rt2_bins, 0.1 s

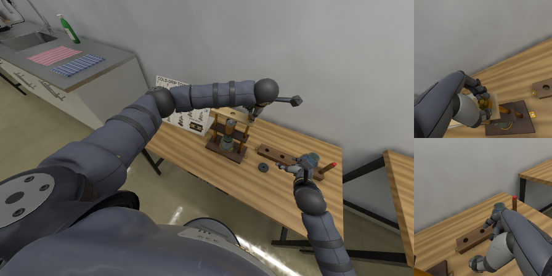R 498 -202 911, 60 48 -64, 62 -78 0, 46, tips 15 5 124, 15 88 126, 6 44 74, -10 40 66, -22 39 60. L 600 -6 1021, 0 2 -100, -99 -13 0, 18, tips 14 -28 124, 23 -60 125, 5 -62 125, -10 -43 56, -22 -42 51. Base. Camera 119 24 1453, 56 21 -80, 35 -94 0

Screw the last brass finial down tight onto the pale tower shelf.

0 128 128 128 128 128 128 133 128 128 128 128 128 128 128 128 128 128 128 128 128 128 128 128 128 128 128 128 86 245 128 128 128 128 128 128 128 128 128 128 128 128 128 128 128 128 128 128
